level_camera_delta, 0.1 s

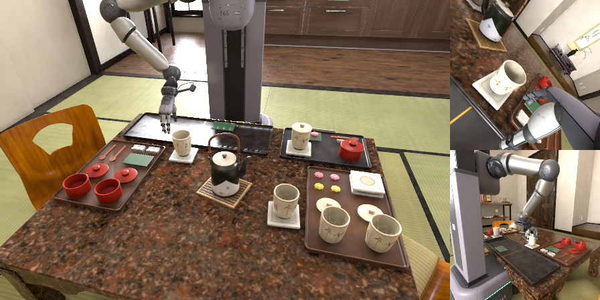R -229 571 973, 0 100 0, -24 0 -97, 76, tips 13 -5 105, 20 84 105, 5 84 105, -8 34 55. Base. Camera 996, -2 58 81, 100 3 0

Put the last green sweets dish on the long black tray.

R445517454500501500499t500500500i500500500m500500500r500500500 B500500500
